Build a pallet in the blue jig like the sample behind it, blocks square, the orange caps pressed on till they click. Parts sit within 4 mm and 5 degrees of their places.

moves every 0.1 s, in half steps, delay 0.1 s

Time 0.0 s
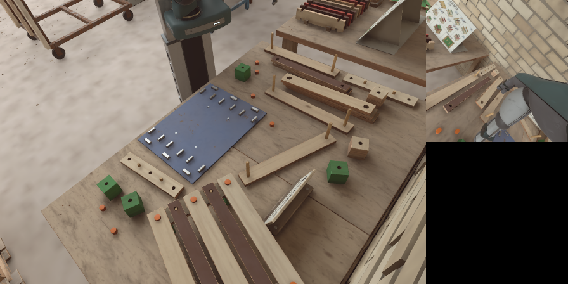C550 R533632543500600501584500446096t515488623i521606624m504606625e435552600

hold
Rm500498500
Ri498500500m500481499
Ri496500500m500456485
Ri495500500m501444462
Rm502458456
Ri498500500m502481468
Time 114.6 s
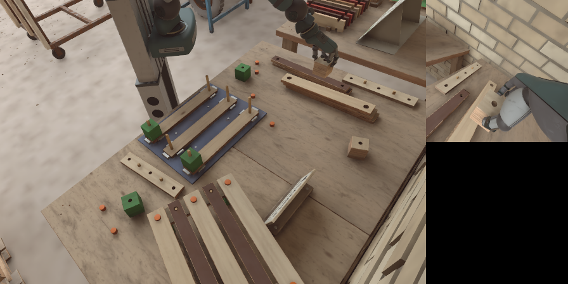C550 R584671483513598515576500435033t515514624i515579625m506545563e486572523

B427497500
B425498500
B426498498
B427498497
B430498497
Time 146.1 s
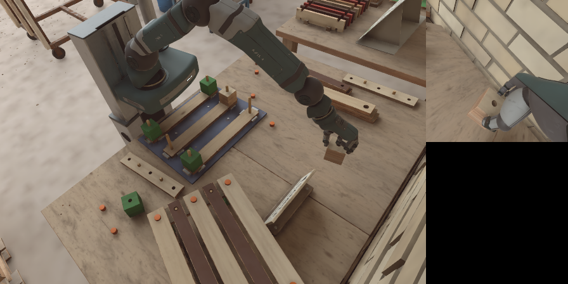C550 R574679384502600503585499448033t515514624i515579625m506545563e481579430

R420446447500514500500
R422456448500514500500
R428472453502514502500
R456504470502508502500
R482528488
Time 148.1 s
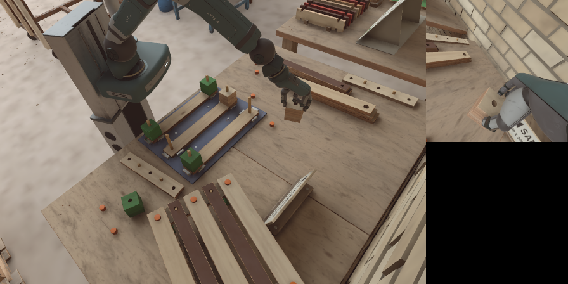C550 R549671428501600503592500461033t515514624i515578625m506545563e452569460

R503502495 B492500499
B485500494
B473500493
B461500491
R496496501500500498500 B451500489
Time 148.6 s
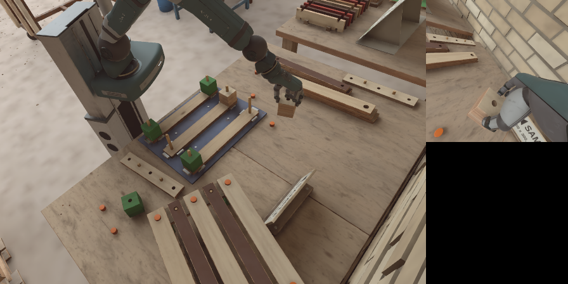C550 R542671432501600503592501462033t515514624i515579625m506545563e445569463

B443500486
B438501485
B433501483
B430501484
B429501485
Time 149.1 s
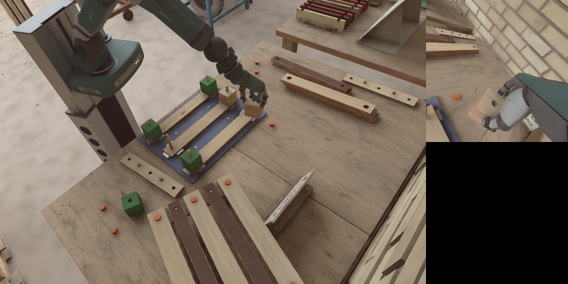C550 R511671434501600503590500457033t515514624i515579625m506545563e416569470

R500498502500500500500 B430501484
B434501485
B440501487
B447501488
B455500490
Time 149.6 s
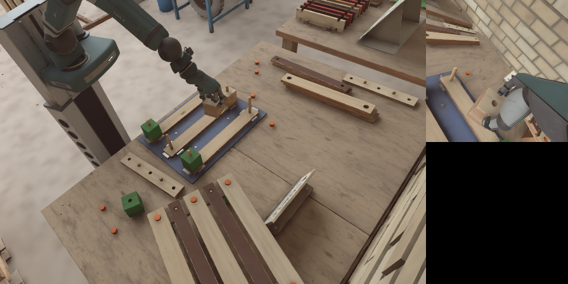C550 R475671439502600503588500452033t515514624i515578625m506545563e382569480

B465500493
B476500495
B488500496
hold
hold
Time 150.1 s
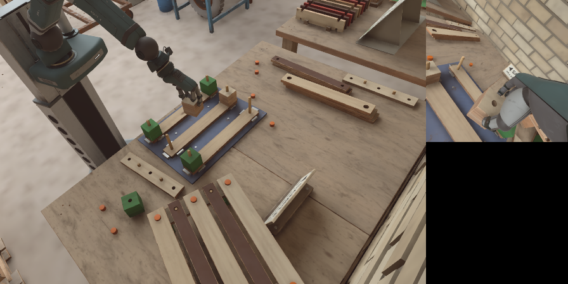C550 R458671442502600503587500450033t515514624i515578625m506545563e366569485

hold
hold
hold
hold
R497500497
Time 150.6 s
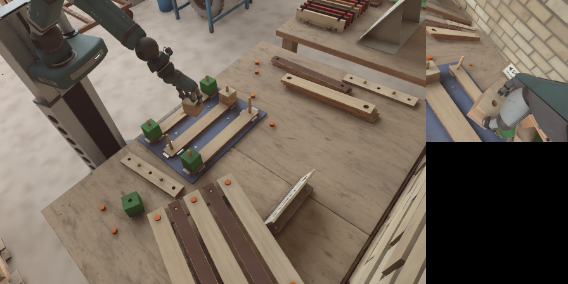C550 R459671442502600503587500450033t515514624i515578625m506545563e366569485

R480502487500504500500
R459506472500508498500
R434512455500514498500
R417516442500520498500
R408516436500522498500t500522496
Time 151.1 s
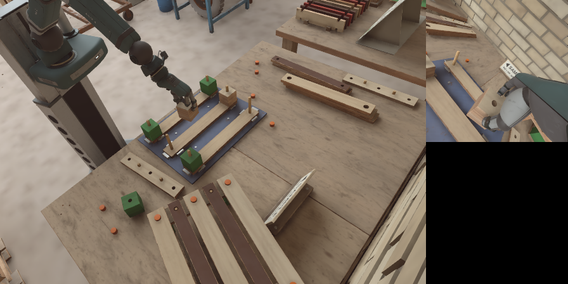C550 R452673437503600503584499445033t515514624i515578625m506545563e363567483

R410516437500520498500
R429512449500516500500
R449510462500512500500
R472506479
hold
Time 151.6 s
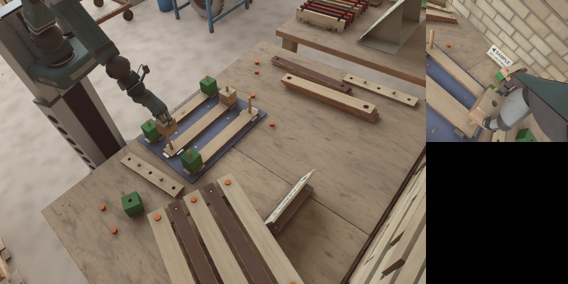C550 R433676423505600503574498433033t514514624i515579625m506545563e356564479

R498498498
hold
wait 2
R498500500
hold
hold
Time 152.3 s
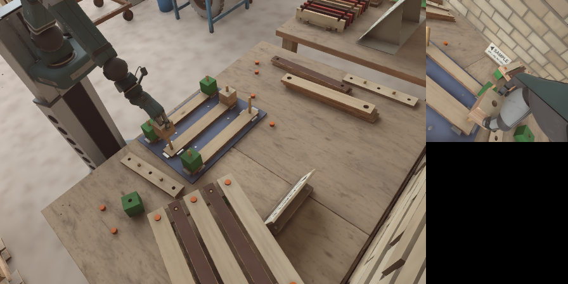C550 R431677422504600502573498432033t514514624i515579625m506545563e356564478

Rt503522496
hold
hold
R500504500500502498500
R500512500
R498516500
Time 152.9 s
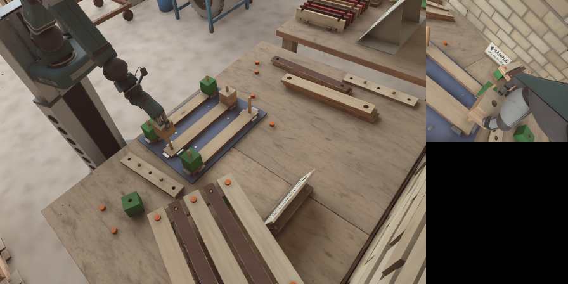C550 R431677422505600502573498432033t516514624i515579625m506545563e356564478

R500514500
R500512500
R500512500
hold
hold
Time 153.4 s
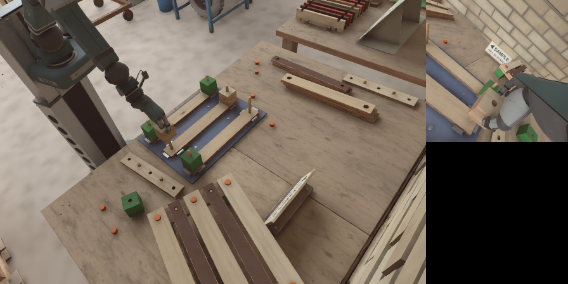C550 R431681422505600502573498431033t516514624i515579625m506545563e357566477

hold
R500520502
R500540500
R500560500
R500564500t500522496
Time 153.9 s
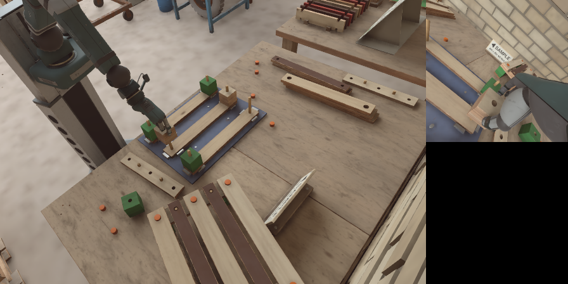C550 R431685422505600502573498431033t516514624i515579625m506545563e359568475

R500562500
R500550500
R500538500
R500530502t501516498i502483497
R500516500t500506500i500494500
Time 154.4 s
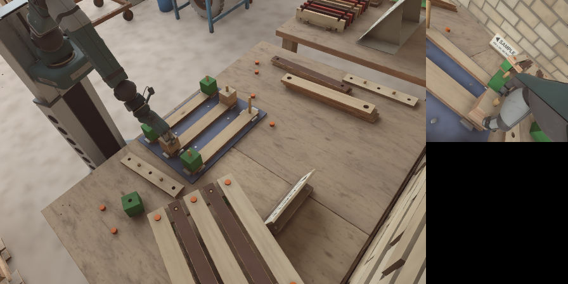C550 R431699422505600503573498431033t515514624i515579625m506545563e365576470

Rt500499500i500501500
Rt500497500i500503500
Rt500495500i500505500
Rt500494500i500506500m500499505
Rt500496500m500498507
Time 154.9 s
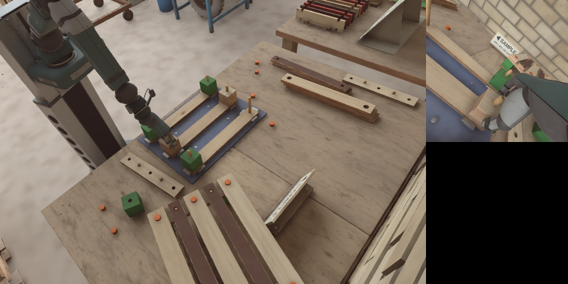C550 R431701422505600502573498431038t515511624i515582626m506545563e366578470

Ri500502500m500498508
R500498500m500500506
R498480500500502500500m500501504
R494462492t500498500i500502500
R481456467500508500500
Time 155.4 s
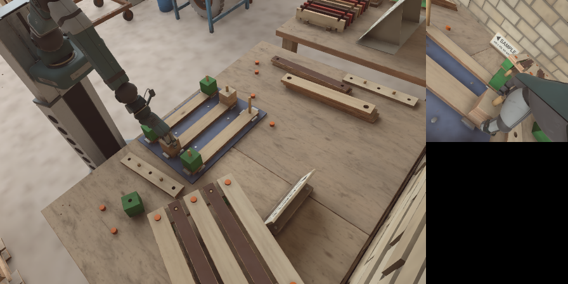C550 R431700422505600503573498431043t515507624i515587626m506543573e365577470

R468462442502514500500m500500501
R459476417502518500500
R452486403502520500500
R445494398502522500500
R444494395500522500500
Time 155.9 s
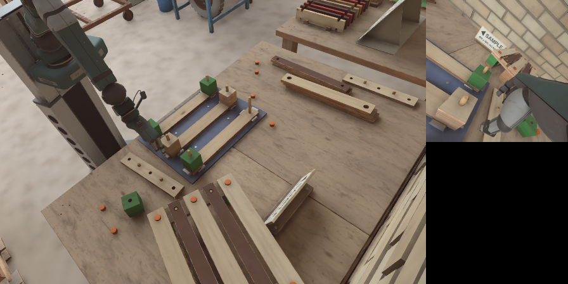C550 R424692406506600503564499423046t515505625i515588626m506543574e359574466

R444494393500522498500
R445494396500520500500
R445494396500520500500
R445494398500518500500
R448502402500516500500
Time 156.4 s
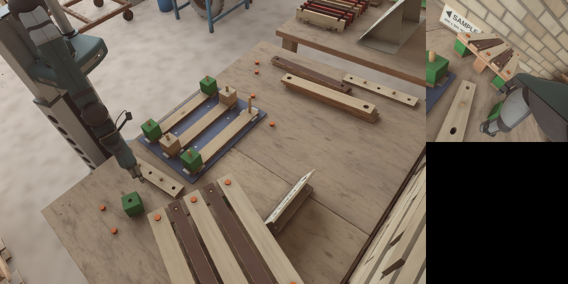C550 R411691379507600503548500412046t515505625i515588626m506543574e353580455

R454514414500514500500
R469532446500510500500
R486538479
R497528497
R498510500498500500500
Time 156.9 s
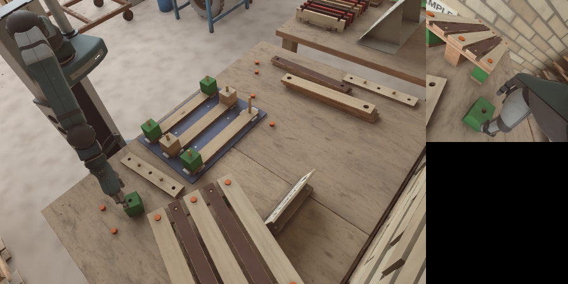C550 R402696362507600504539501408046t515505625i515588626m506543574e350589447

hold
hold
R500514502
R500528502
R500538500
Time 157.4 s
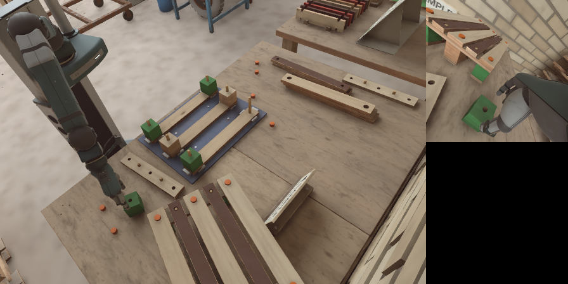C550 R402698362507600503539500408046t515505625i515588626m506543574e350591446

R500540500
R500534500
R500524500
R500512500
hold
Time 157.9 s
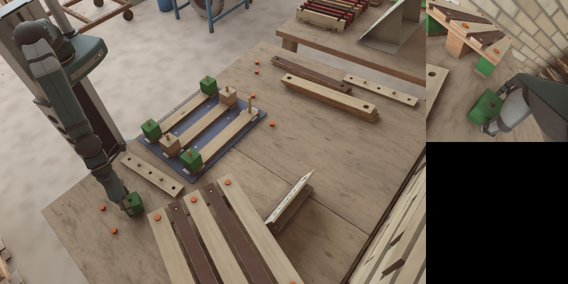C550 R402706362507600503539500408046t515505625i515588626m506543574e352596444

hold
Rt500505500i500496500
Rt500511500i500490500
Rt500511500i500490500
Rt500510500i500489500
Rt501501500i501498500
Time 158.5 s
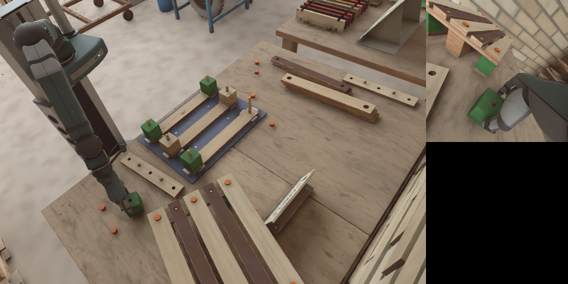C550 R402707362507600503539500408035t515512625i515581626m506543574e352596443

Rt501509499i502490499m500500497
Rt501517497i502483497
Rt501519497i502481497m500500497
Rt501523496i502478496m500500497
Rm500500497
Rm500500497
Rm500500497
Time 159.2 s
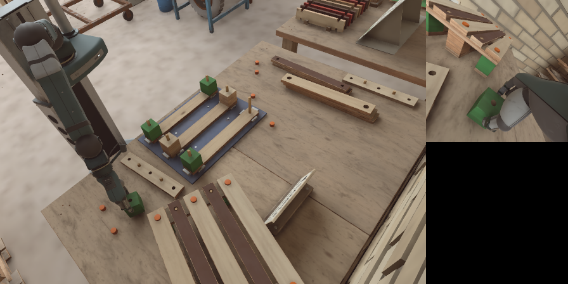C550 R402707362507600503539500408032t515514624i516579626m506544569e352597443

hold
R500496500m500500497
R502484500
R499468504m500500497
R485452521
R469440538500502500500
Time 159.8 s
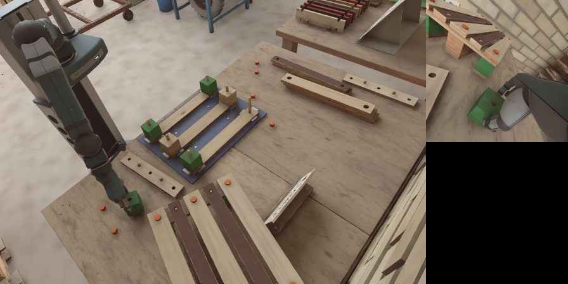C550 R402704362507600503539500408032t515514624i516579626m506544565e351594444

R457430554t502522496m500501499
R452426561500504500500
R449426564
R449426564502504500500
R449428564502504500500
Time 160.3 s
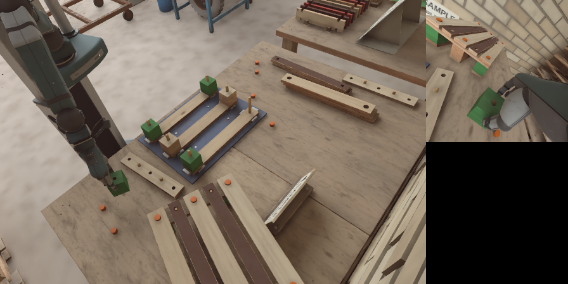C550 R391687375508600502537499407033t515514624i516579626m506545563e344574456

R452432561
R460446549502502500500
R472462533502502500500
R486480515
hold
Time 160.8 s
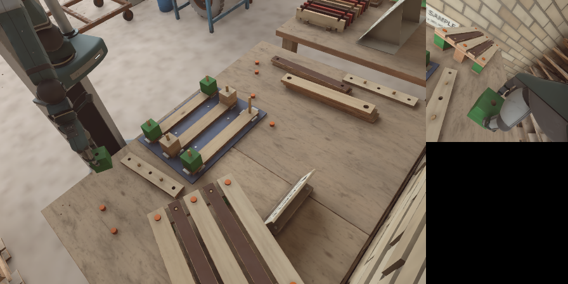C550 R380672388508600502534499406033t515514624i516579626m506545563e335559470

hold
hold
B501500503
B504500514
B509500530
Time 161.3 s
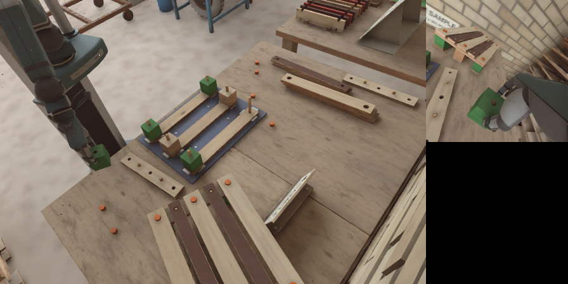C550 R380671389508600503534500406033t515514624i516579626m506545563e334558471

R504500501 B514501546
B517501558
B520501567
R500500502 B522501573
R502500502 B522502577
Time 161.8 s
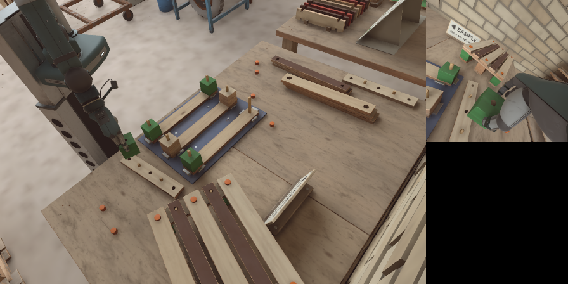C550 R407671401507600504549500413033t515514624i516579626m506545563e348558475

B521502575
B520501568
B518501557
B514501547
R500498500 B510501533
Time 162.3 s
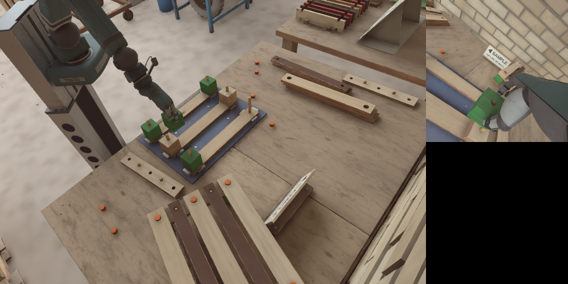C550 R443671429506600506569500428033t515514624i516579626m506545563e368558485

R498498500t503522496 B505500517
R498498498 B505500505
R498500498 B512500502
B523500505
B535501509
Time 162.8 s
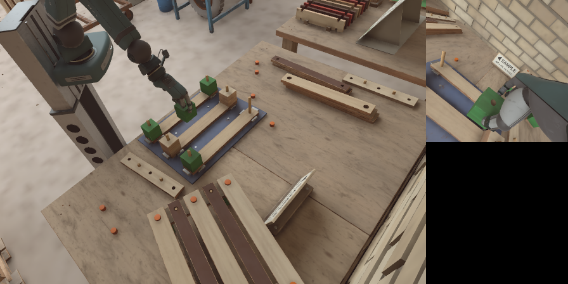C550 R452671436506600506574500433033t517514624i516579626m506545563e374558488

B545501512
B554501512
B561501513
B566501516
R502500500 B568501517
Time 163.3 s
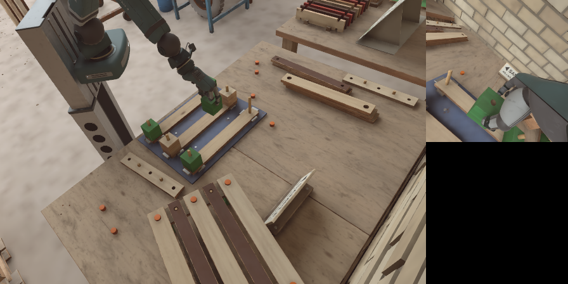C550 R480671444506600506577500436033t517514624i516579626m506545563e399558491

B569501518
B569501518
B566501517
B561501515
B554501514
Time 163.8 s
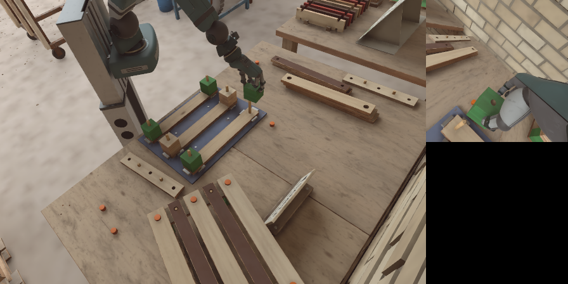C550 R520671456505600507581500441033t517514624i516579626m506545563e436558499

B546501512
B536501509
B526500505
Rt500522496 B514500502
hold
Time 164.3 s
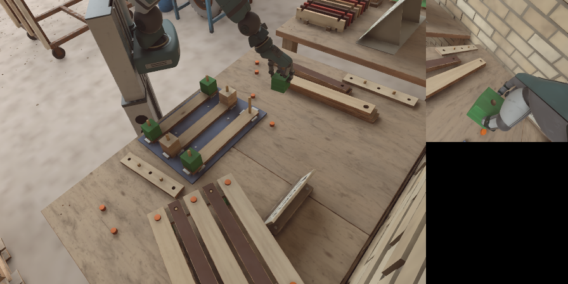C550 R544671465504600507583500444033t517514624i516579626m506545563e459558504

hold
hold
hold
hold
hold
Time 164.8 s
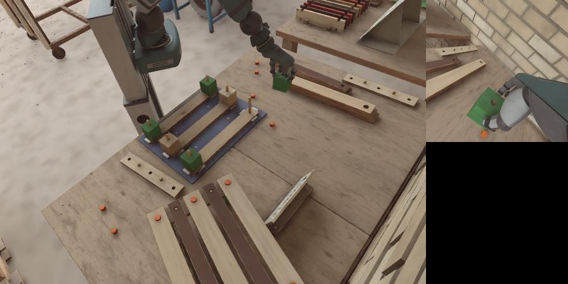C550 R545671465505600507583500444033t516514624i516579626m506545563e460558505

hold
R478502499500502500500
R451508497500506500500
R421510497500510498500
R403514495500514498500
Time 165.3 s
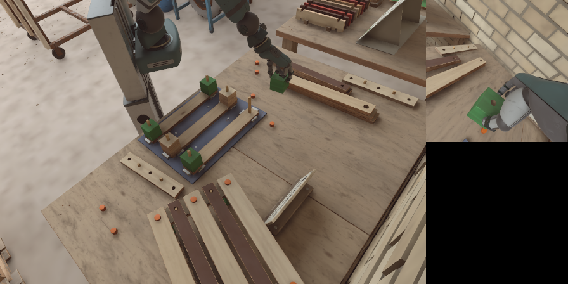C550 R541672465505600507582500443033t516514624i516579626m506545563e458557505

R395516495500514498500
R397516495500514500500
R417512496500512500500
R442508495500510500500
R470504495
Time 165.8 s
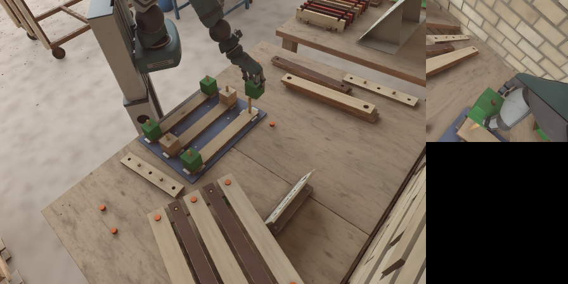C550 R516676464507600506574498433033t516514624i516579626m506545563e447552507

hold
R498500498
hold
hold
R500508500
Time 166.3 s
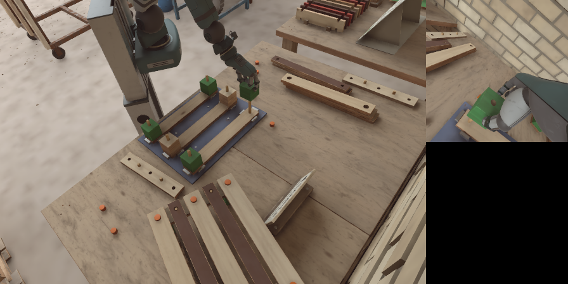C550 R512676463507600506573498432033t516514624i516579626m506545563e446552507

R498518500502502500500
R498524500
R500520498
R500512500
R500504500
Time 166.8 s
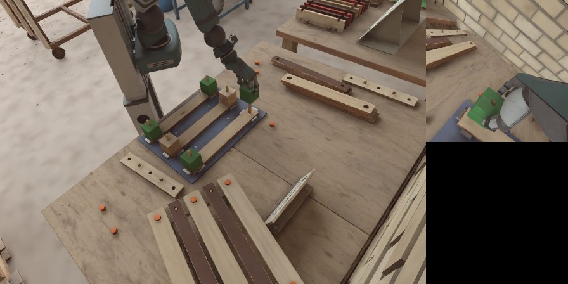C550 R512681463507600506572499431033t516514624i516579626m506545563e448553504

hold
hold
hold
R500518500
R500540500
R500560500
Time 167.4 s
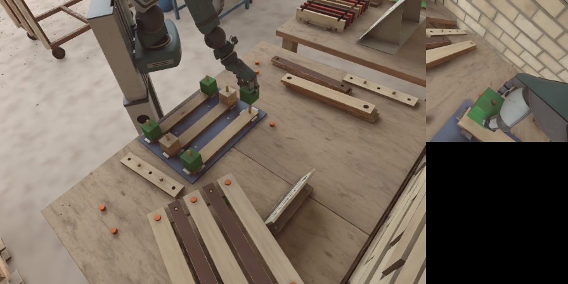C550 R512682463507600506572499431033t516514624i516579626m506545563e450554503

R500566500
R500560502
R500550502
R500538500
R500530500t501517498i501483497
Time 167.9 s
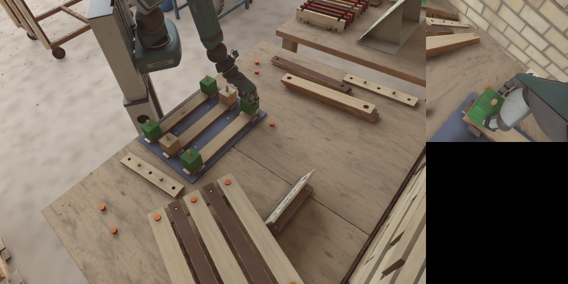C550 R512697463507600506572499431033t516514624i516579626m506545563e461563495

Rt500506500i500494500
Rt500499500i500501500
R498500500t500497500i500503500
Rt500495500i500505500
Rt500494500i500506500m500499505
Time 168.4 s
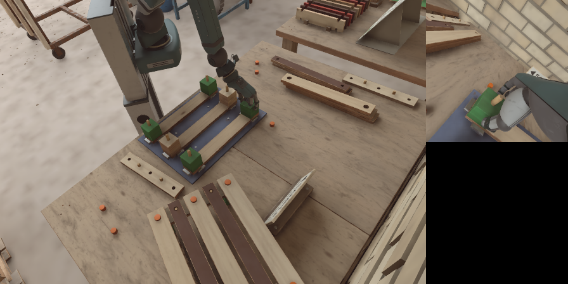C550 R512701463507600506572499431036t516512625i515581626m506545563e464565493

Rt500496500m500498507
Ri500502500m500498508
R500496500m500500506
R502480500m500501504
R498464498t500498500i500502500m500501503
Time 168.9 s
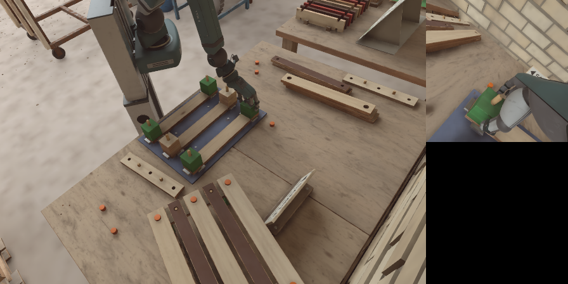C550 R512701463507600506572499431043t516507625i515587626m506542571e464565493

R491454486501510496500
R482452469504520493500
R474462453506528491500
R469472446508532490500
R468478442509534488500
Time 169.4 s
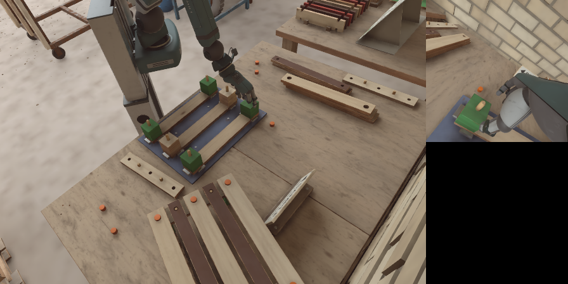C550 R510691458512599508564498423046t516505625i515589626m506543574e455559496

R466478441507534487500
R464478441507534487500
R465478439507534487500
R464478441507534487500
R466480443505530487500
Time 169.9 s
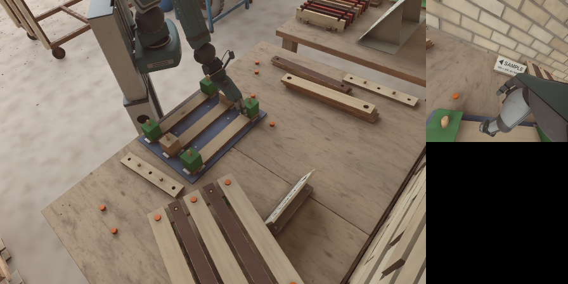C550 R502685443526596509537499407046t516505625i515589626m506543574e448557493

R471484455503524488500
R480488469502516492500
R489494483501508496500
hold
R497500497
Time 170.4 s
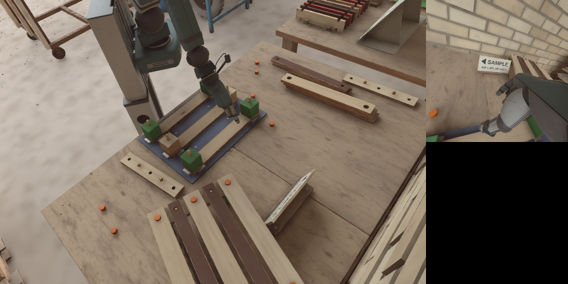C550 R497681433536593507519500402046t516505625i515589626m506543574e444556492

hold
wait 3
R500500502
hold
hold
hold
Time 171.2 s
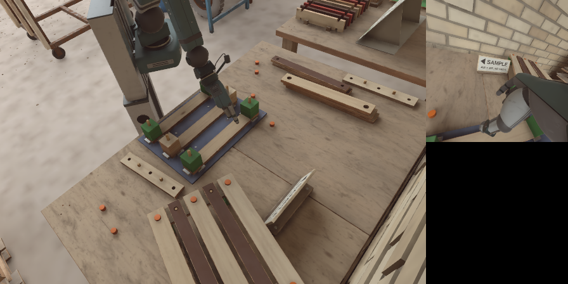C550 R497681433536593506519500402046t516505625i515589626m506543574e444556492

B500500496
B500500485
B500500470
R498500498 B500500454
R498500498502502500500 B500500441
B500500432
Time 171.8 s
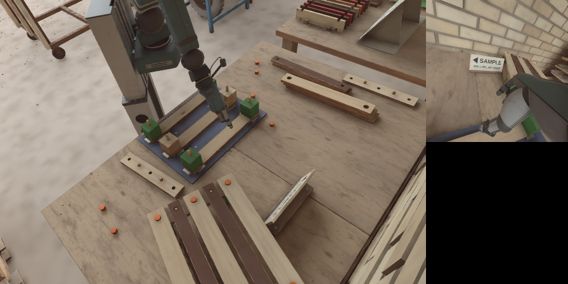C550 R490681426536593504511500401046t516505625i515589626m506543574e442556489

R500500500500500500500 B500500427
B500500425
B500500427
B500500433
B500500443
